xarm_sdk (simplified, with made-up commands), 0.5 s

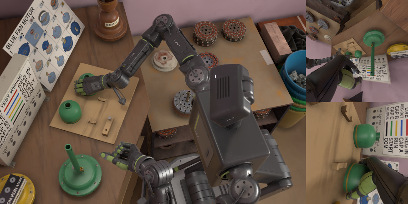R 458 -482 30, 18 -69 -70, 97 25 -1, 90, tips 16 -6 124, 21 99 125, 4 99 125, -12 97 121, -28 95 107. L 445 3 345, 85 -52 -5, 32 43 85, 3, tips 15 -34 124, 16 -60 126, 6 -44 74, -10 -40 66, -21 -39 60. Base. Camera 431 459 1433, -15 -48 -86, -97 25 3
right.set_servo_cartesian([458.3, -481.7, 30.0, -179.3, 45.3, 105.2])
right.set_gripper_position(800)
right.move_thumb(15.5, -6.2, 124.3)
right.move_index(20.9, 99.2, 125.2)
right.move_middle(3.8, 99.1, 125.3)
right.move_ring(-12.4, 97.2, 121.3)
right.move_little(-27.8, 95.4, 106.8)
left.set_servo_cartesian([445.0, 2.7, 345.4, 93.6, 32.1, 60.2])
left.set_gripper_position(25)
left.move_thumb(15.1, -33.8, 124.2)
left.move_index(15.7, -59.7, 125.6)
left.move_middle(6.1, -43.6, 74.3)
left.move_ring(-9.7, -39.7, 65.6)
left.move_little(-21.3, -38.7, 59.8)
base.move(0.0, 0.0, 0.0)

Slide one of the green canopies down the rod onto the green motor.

right.set_servo_cartesian([457.8, -481.9, 35.6, -179.3, 45.3, 105.2])
right.set_gripper_position(671)
right.move_thumb(15.4, 10.2, 127.0)
right.move_index(20.9, 85.2, 126.2)
right.move_middle(3.8, 92.1, 125.3)
right.move_ring(-12.3, 93.9, 121.5)
right.move_little(-27.8, 92.3, 107.7)
left.set_servo_cartesian([445.1, 2.8, 345.4, 93.6, 32.1, 60.2])
left.set_gripper_position(26)
left.move_thumb(15.0, -33.9, 124.1)
left.move_index(15.2, -59.9, 125.8)
left.move_middle(5.8, -43.9, 74.0)
left.move_little(-20.9, -38.8, 59.2)
